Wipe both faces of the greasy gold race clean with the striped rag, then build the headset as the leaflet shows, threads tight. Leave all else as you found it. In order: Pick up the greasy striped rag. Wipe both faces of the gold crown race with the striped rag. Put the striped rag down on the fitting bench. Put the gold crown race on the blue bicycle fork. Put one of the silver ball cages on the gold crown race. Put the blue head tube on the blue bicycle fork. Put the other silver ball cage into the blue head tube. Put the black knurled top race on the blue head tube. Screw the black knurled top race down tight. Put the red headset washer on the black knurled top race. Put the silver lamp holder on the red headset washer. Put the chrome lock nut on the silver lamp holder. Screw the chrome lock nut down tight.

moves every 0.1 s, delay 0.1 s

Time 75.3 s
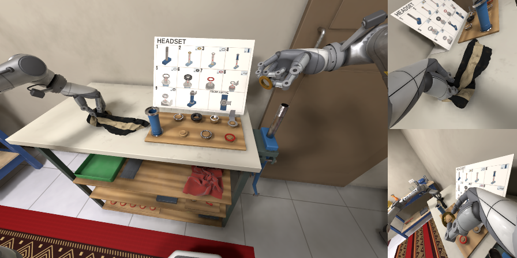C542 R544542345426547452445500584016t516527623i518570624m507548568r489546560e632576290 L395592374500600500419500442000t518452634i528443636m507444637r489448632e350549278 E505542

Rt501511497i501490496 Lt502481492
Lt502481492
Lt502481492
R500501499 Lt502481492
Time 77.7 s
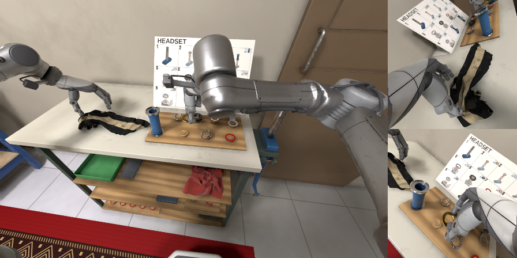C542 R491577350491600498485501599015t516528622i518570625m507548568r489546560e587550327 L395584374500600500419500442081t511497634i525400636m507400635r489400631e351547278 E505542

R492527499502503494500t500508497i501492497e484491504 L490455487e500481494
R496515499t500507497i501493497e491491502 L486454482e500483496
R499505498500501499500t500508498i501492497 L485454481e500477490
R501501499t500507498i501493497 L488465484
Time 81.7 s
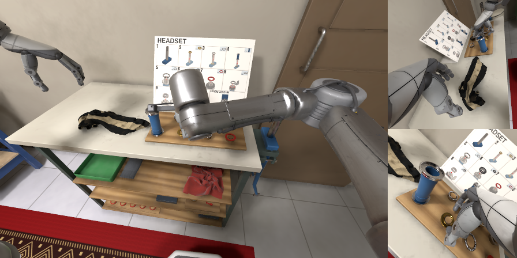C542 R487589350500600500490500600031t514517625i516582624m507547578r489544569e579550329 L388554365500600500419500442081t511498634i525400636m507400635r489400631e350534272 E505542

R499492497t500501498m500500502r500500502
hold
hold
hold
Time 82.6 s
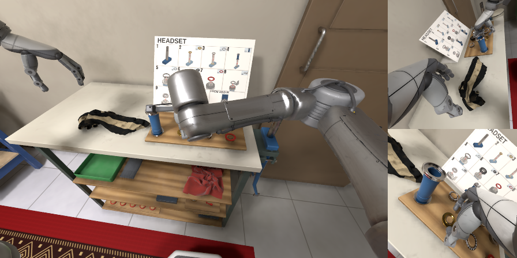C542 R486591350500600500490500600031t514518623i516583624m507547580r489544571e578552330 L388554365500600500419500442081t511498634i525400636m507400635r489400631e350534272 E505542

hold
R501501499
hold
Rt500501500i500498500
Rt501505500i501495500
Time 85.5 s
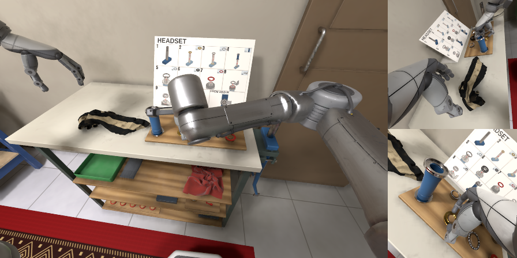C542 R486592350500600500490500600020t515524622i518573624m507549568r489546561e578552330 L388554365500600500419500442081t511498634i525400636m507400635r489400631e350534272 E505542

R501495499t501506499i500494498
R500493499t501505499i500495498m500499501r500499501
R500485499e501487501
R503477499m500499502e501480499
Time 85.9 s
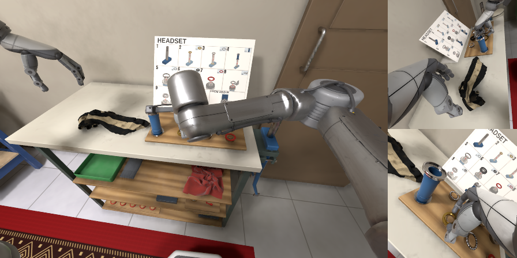C542 R486589349500600500490500600014t516528622i518569622m507548569r489546561e578550330 L388555365500600500419500442081t511498634i525400636m507400635r489400631e350534272 E505542

R513468499501500500500t500504499i500496499m500500501
R522465498t500500501i500501502m500499511r500498510
R519475499t500503501i500498502
R509491499t500503501i500497501
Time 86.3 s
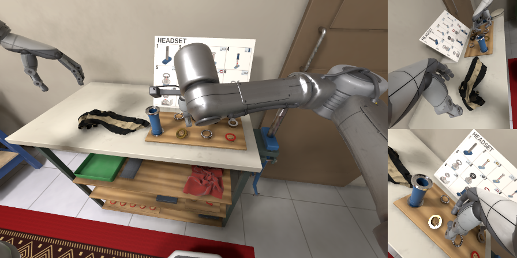C542 R492576350500600501490499600011t516530622i518568624m507547577r489544569e584541328 L388554365500600500419500442081t511498634i525400636m507400635r489400631e350534273 E505542

Rt501504500i501495500
R500501499t501505500i501495500
Rt501505500i501495500
Rt501505500i500495500
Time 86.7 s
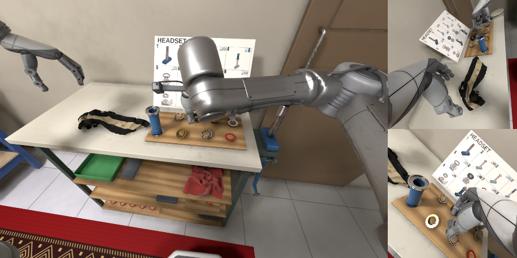C542 R493576349500600500490500600002t517536622i519562624m507547580r489544571e584541328 L388554365500600500419500442081t511498634i525400636m507400635r489400631e350534272 E505542

Rt501505500i500495500
Rt501505500i500495500
R500501499501499500500t500498500i500505500
R499502498501497498500t499493500i499510499
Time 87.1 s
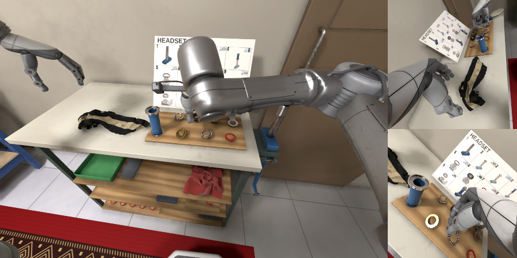C542 R493576349500600501490500600000t518541622i519557624m507547580r489544571e584541328 L388554365500600500419500442081t511498634i525400636m507400635r489400631e350534272 E505542

R497505498502494496500t498489500i498513500
R495507498503492494500t498489500i498512500
R494508497504490493500t498489500i498511500
R494508496504489493500t498489500i499511500
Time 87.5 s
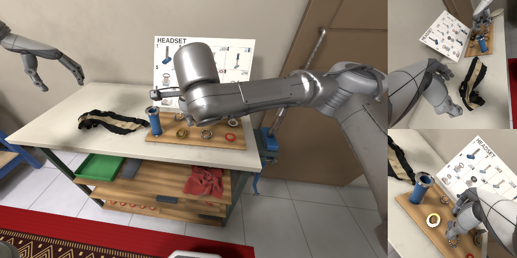C542 R491578349508600505479497598016t516528622i517574624m507547580r489544571e581541328 L387554365500600500419500442081t511498634i525400636m507400635r489400631e350534272 E505542

R495508496504489493500t498489502i499511502
R495508497504490493500t498492502
R494508497504490493500t499495502
R494509496504489493500
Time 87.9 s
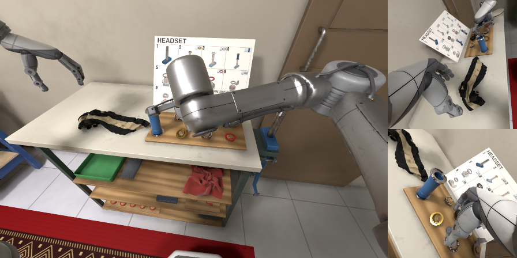C542 R489581348517598512464494593033t514517624i516585626m507547580r489544571e578540329 L388554365500600500419500442081t511498634i525400636m507400635r489400631e350534272 E505542

R494509496505489493500
R495509497504490493500
R495508497504490493500
R494508497504490493500
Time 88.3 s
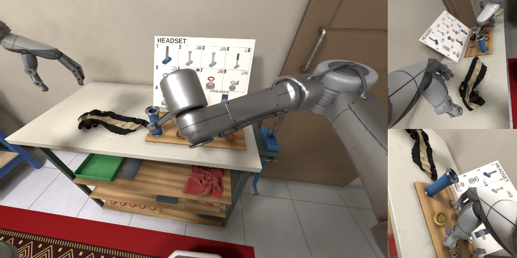C542 R486584348524595521450493587034t514516625i516585626m507547580r489544571e576540330 L388554365500600500419500442081t511498634i525400636m507400635r489400631e350534272 E505542

R495508496504490494500
R496506497503492495500
R498505497502494497500
hold
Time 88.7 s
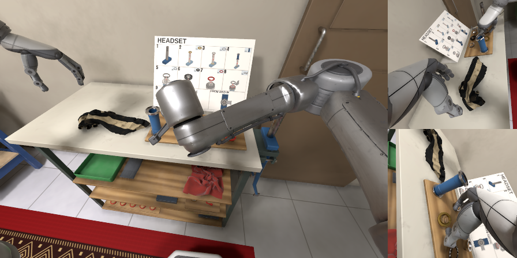C542 R485587347528591529440493580034t514516625i516585626m507547580r489544571e574540330 L388554365500600500419500442081t511498634i525400636m507400635r489400631e350534272 E505542

hold
hold
R499509500500498497500t500501500i500499500
R498517500500496495500t500504499i500496499m500500499r500500499
R500520501t500501499i500499499m500500501r500499500e497505501
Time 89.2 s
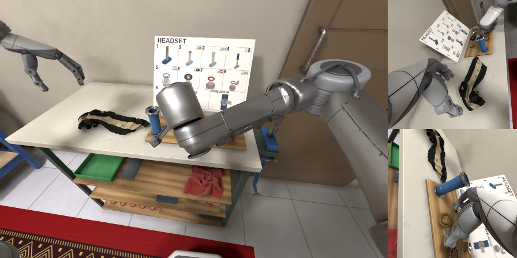C542 R484588347529591529439494579033t514517625i516585626m507547580r489544571e573540330 L388554365500600500419500442081t511498634i525400636m507400635r489400631e350534273 E505542

R503516503500498499500t500503500i500497500m500500499
R504510502t500506499i501495499m500500497r500500498
Rt500509499i501491498r500500497
Rt500508498m500500496r500500497
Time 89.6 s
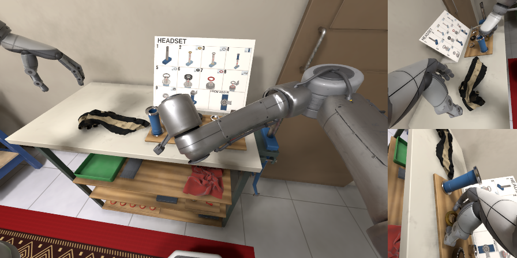C542 R485594348531590530436497576025t515522624i517579625m507547578r489543570e573543330 L388554365500600500419500442081t511498634i525400636m507400635r489400631e350534272 E505542

Rt499494499i499506500m500500503r500500502
Rt499492499i499508500
Rt499492500i499508501
Rt500500499i500502500
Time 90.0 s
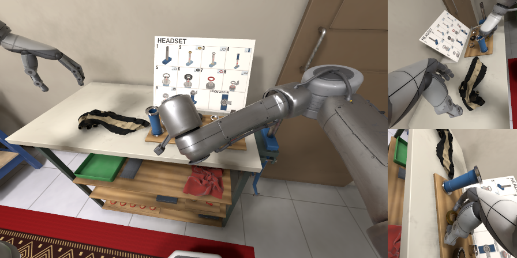C542 R485595348531590530436497576029t515519623i516582624m507547579r489543570e573543330 L388554365500600500419500442081t511498634i525400636m507400635r489400631e350534272 E505542

Rt501506499i501495499
Rt501507500i501494499
Ri501495499
Ri500495500
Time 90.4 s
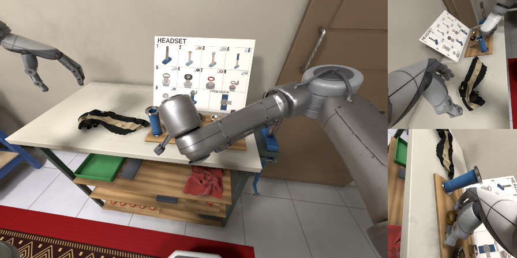C542 R485595348531590530436497576025t515522622i517580623m507547580r489544571e573543330 L388554365500600500419500442081t511498634i525400636m507400635r489400631e350534272 E505542

Rt500500499i500495500
Rt499495500i500499500
Rt499500500i500498499m500500499
Rt500504500i501494498m500500497r500500497
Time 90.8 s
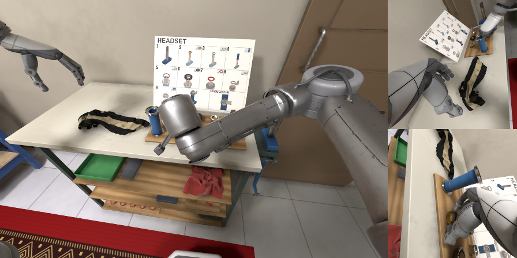C542 R485595348531590530436497576024t515522622i517577624m507547580r489544571e573543330 L388554365500600500419500442081t511498634i525400636m507400635r489400631e350534272 E505542

Rt501511498i502489497m500500496
Rt500510498r500500497
Rt500510498i501490498m500500497r500500497
Rt501510498m500500497r500500497
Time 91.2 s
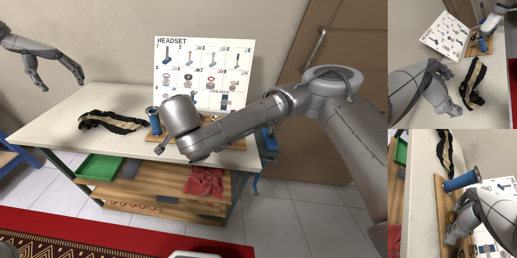C542 R485595348531590530436497576022t515522622i518574623m507547576r489544568e573543330 L388554365500600500419500442081t511498634i525400636m507400635r489400631e350534272 E505542

Rt500510498m500500497r500500497
Rt501510498m500500497r500501497
hold
Rt501510498m500500497r500501497
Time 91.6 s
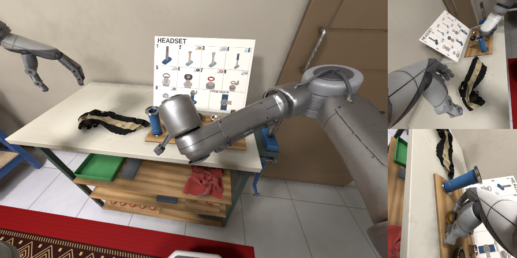C542 R485594348531590530436497576022t515523622i517574624m507547572r489544564e573543330 L388554365500600500419500442081t511498634i525400636m507400635r489400631e350534272 E505542

Rt501510498m500500497r500501497
Rt501510498m500500497
Rt501510498i502490496m500501498r500501499
R501500499t501510498r500501499
R500499499t501510499m500501499
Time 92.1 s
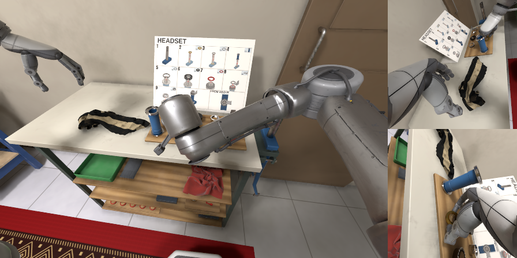C542 R485594348531590530436497576022t515523622i518574623m507548568r489546561e573543330 L388554365500600500419500442081t511498634i525400636m507400635r489400631e350534272 E505542

R500497499t500510499
R500496498t500510499
R500495498t501510498i501491497
R500493498
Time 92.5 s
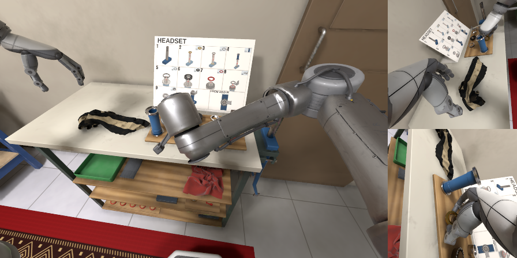C542 R485593348531590530436497576023t515522623i518574623m507548568r489546560e573542330 L388554365500600500419500442081t511498634i525400636m507400635r489400631e350534272 E505542

R502487499500503501500
R506479500499508503500
R515471500498512504500
R525466500497514505500
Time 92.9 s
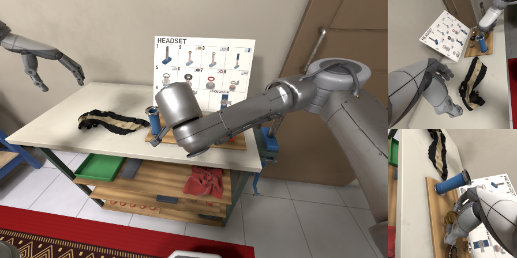C542 R486587348531591527441496581023t515522622i518574623m507548568r489546560e573539330 L388554365500600500419500442081t511498634i525400636m507400635r489400631e350534272 E505542

R536464501497514505500
R545464501497514505500e538478485
R550464500497513505500
R552464500497512504500
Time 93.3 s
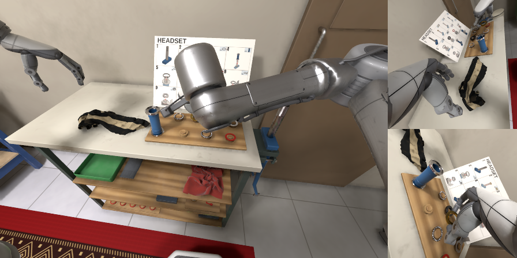C542 R501572348528594517458496591023t515522622i518574623m507548568r489546560e584532326 L388554365500600500419500442081t511498634i525400636m507400635r489400631e350534272 E505542

R552465500497512504500
R552465500497512504500
R555468500497512504500
R558472500498511503500
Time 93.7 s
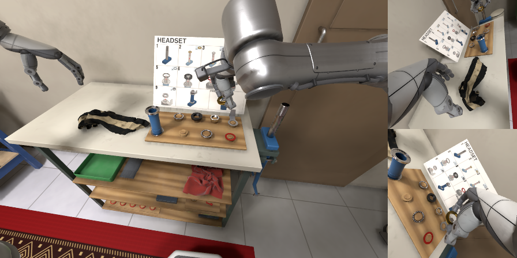C542 R524556349523597508476498597023t515522622i518574623m507548568r489546560e607523313 L387554365500600500419500442081t511498634i525400636m507400635r489400631e350534272 E505542

R561480500498509503500
R564488499498508502500e546498458
R564496499499506501500e545502455
R560501499499504501500
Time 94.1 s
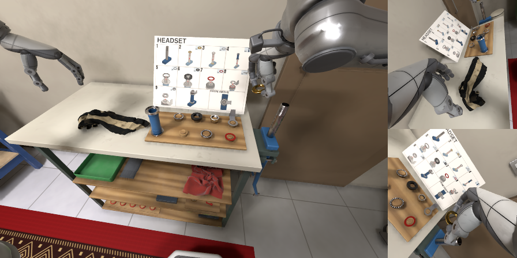C542 R546550349520598503487499599023t515522622i518574623m507548568r489546560e621523301 L387554365500600500419500442081t511498634i525400636m507400635r489400631e350534272 E505542

R550504499499503501500
R538503499
R522502499
R509501499500501499500
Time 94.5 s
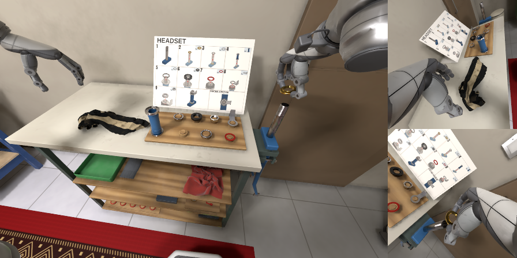C542 R564551349519598502490500599023t515522622i518574623m507548568r489546560e635525285 L387554365500600500419500442081t511498634i525400636m507400635r489400631e350534272 E505542

hold
hold
hold
R500502499
R500510499
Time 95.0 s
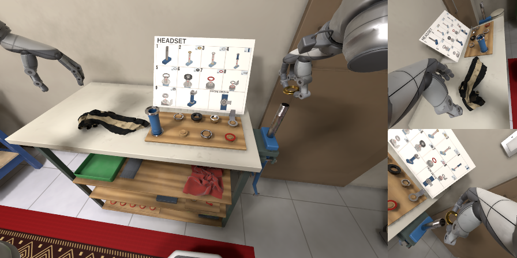C542 R566551349520598502491500600023t515522622i518574623m507548568r489546560e636525284 L387554365500600500419500442081t511498634i525400636m507400635r489400631e350534272 E505542

R500519499
R500524499500500501500
R500523498
R500518498
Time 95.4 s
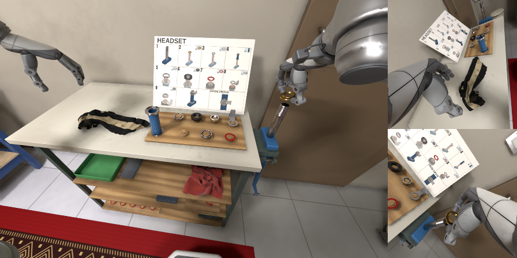C542 R565559349519598501491500600023t515522622i518574623m507548568r489546560e637529284 L387554365500600500419500442081t511498634i525400636m507400635r489400631e350534272 E505542

R501512499
R501507499
R502504499
R503502499
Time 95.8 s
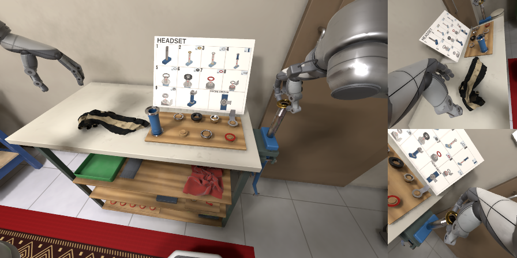C542 R565563349519598501491500600023t515522622i518574623m507548568r489546560e637531284 L387554365500600500419500442081t511498634i525400636m507400635r489400631e350534272 E505542

R504502499501500501500
R504501499500500504500
R504501499500499508500
R503501500499500511500
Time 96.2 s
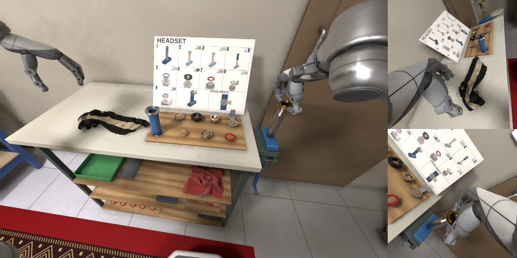C542 R566563349516599501491500600023t515522622i518574623m507548568r489546560e640532280 L387554365500600500419500442081t511498634i525400636m507400635r489400631e350534272 E505542

R503502499499500511500
R502503499499500509500
R501504499500500507500
R500503499
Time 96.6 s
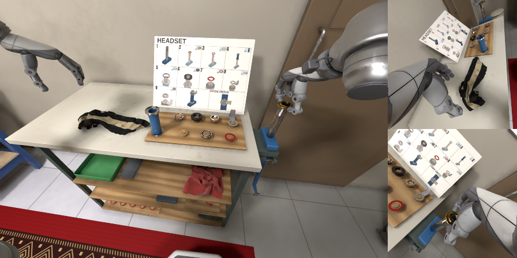C542 R566564349503600500490500600023t515522622i518574623m507548568r489546560e642533276 L387554365500600500419500442081t511498634i525400636m507400635r489400631e350534273 E505542

R500502499
hold
hold
R500501499
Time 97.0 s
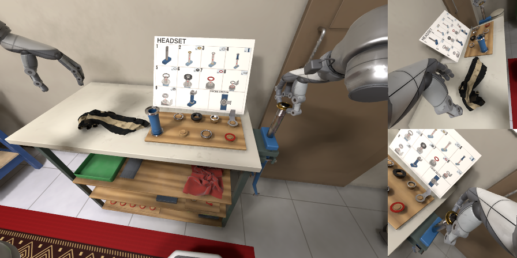C542 R566565349500600500490500600023t515522622i518574623m507548568r489546560e642533275 L387554365500600500419500442081t511498634i525400636m507400635r489400631e350534272 E505542

hold
hold
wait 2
R500501499
hold
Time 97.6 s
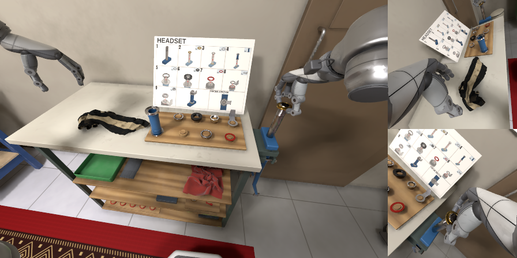C542 R566565349500600500490500600023t515522622i517574623m507548568r489546560e642533275 L387554365500600500419500442081t511498634i525400636m507400635r489400631e350534273 E505542

hold
R500503499500500502500
R500505499499500505500
R501506499499500509500
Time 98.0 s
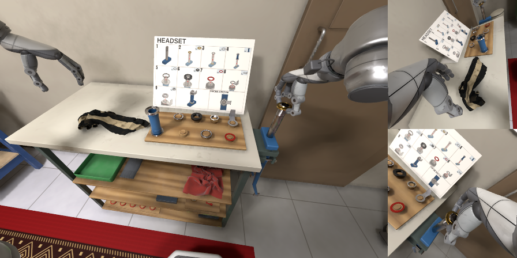C542 R566565349499600500490500600023t515522622i517574623m507548568r489546560e643533275 L387554365500600500419500442081t511498634i525400636m507400635r489400631e350534273 E505542

R501506499499500513500
R502506499499500516500
R502505499499500518500e508500476
R502505499499500519500
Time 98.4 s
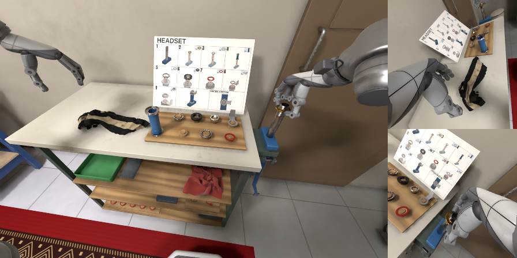C542 R565568349480598498490500600023t515522622i517574623m507548568r489546560e646535266 L387554365500600500419500442081t511498634i525400636m507400635r489400631e350534273 E505542

R502505499499500518500
R502507499499500516500
R501509499499500514500
R501513499499500509500
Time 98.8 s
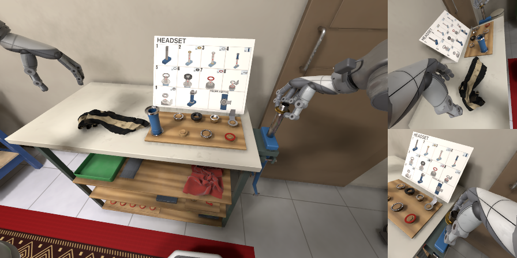C542 R565569349457590496490499600023t515522622i517574623m507548568r489546560e649535258 L387554365500600500419500442081t511498634i525400636m507400635r489400631e350534273 E505542

R500517499
R500522499500500501500
R500526499
R500529499
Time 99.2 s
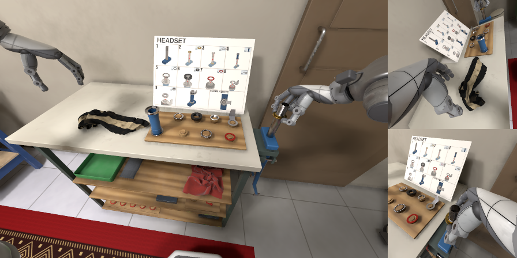C542 R565575349452588495490500600023t515522622i517574623m507548568r489546560e649537257 L387554365500600500419500442081t511498634i525400636m507400635r489400631e350534273 E505542

R500530499
R500527499
R500523499
R500519499
